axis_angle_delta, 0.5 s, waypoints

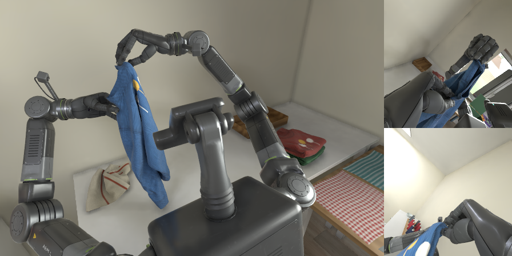R 479 60 531, 14 81 -58, 10 57 82, 0, tips 14 36 125, 21 51 126, 3 51 128, -13 47 121, -28 49 110. L 467 105 409, -84 -53 -9, -53 85 0, 0, tips 15 -38 126, 23 -53 126, 4 -52 126, -12 -47 122, -28 -49 110. Base. Camera -148 180 675, 76 -39 -51, -48 -88 -5

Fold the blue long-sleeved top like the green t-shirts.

right position: 0.0 0.1 0.0; rotation: -0.65 0.75 0.13 0.1; gripper: 0.1; thumb: 0.6 4.1 -2.1; index: -0.2 -2.2 -1.1; middle: 0.3 -1.5 -0.9; ring: 0.0 0.0 0.0; little: 0.0 0.1 0.0
left rotation: 0.33 0.33 0.88 0.5; thumb: 0.5 -4.1 -2.2; index: -0.4 2.3 -1.1; middle: 0.1 1.2 -0.6; ring: 0.0 0.0 0.0; little: 0.0 0.0 0.0
base: 0.0 0.0 0.0
